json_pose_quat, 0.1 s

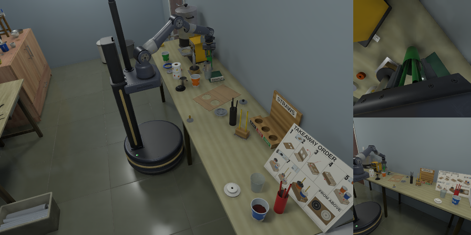R 664 149 910, 0 0 -100, 86 -50 0, 48. Base. Camera -81 -1803 1938, 14 76 -63, 96 -27 -11
{"arm": {"position": [0.664, 0.149, 0.910], "rotation": [0.002, 0.867, 0.499, -0.002], "gripper": 0.048}, "base": [0.000, 0.000, 0.000]}

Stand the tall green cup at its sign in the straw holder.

{"arm": {"position": [0.664, 0.148, 0.910], "gripper": 0.047}}
